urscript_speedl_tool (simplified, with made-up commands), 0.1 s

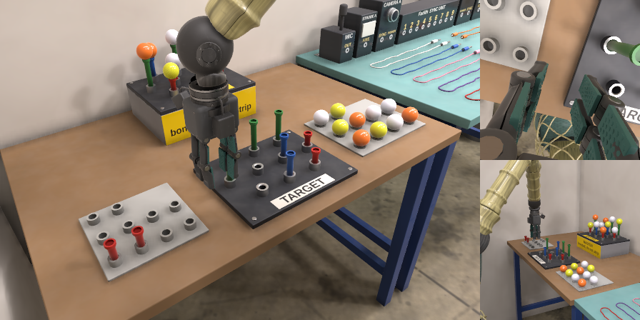R -60 404 566, 0 100 0, 83 0 56, 39. Camera 514, -2 56 83, 100 4 0

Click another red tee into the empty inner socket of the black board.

speedl(in_tool([0.005, -0.222, 0.013, 0.00, 0.00, 0.00]), a=5)
rq_move(167)
